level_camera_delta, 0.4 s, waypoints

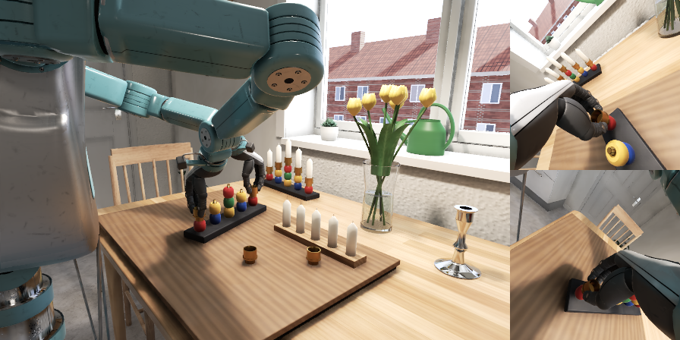R -138 277 764, 0 100 0, -49 0 87, 20, tips 16 31 124, 24 66 125, 6 68 126. L -8 277 959, 0 100 0, -58 0 -82, 21, tips 16 -29 124, 24 -65 125, 6 -65 125. Base. Camera 374, 0 23 97, 100 0 0

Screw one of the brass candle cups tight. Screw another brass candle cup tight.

R502501501500568499486t499510497i499495499m500492497 L500500500499568501485t500487496i498506498m500508497 B500500500
